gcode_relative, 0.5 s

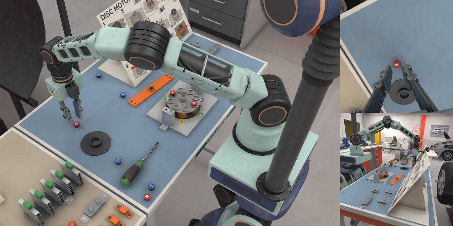R 603 200 55, -1 0 -100, -15 -99 0, 26. Base. Camera -149 731 1039, 37 -55 -75, -82 -57 1

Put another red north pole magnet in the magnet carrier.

G91 G1 X-0.6 Y-0.3 Z-6.8 A0.0 B0.0 C0.0 S29.5
